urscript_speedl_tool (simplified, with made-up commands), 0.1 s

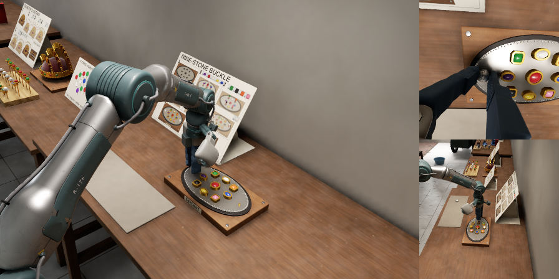R 6 732 967, 1 100 -1, 46 -2 -89, 21. Base. Camera 785, 4 54 84, 100 -7 0

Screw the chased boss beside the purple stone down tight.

speedl(in_tool([-0.023, -0.001, 0.009, 0.05, -0.04, 2.06]), a=5)
rq_move(209)
set_base([0.000, 0.000, 0.00])
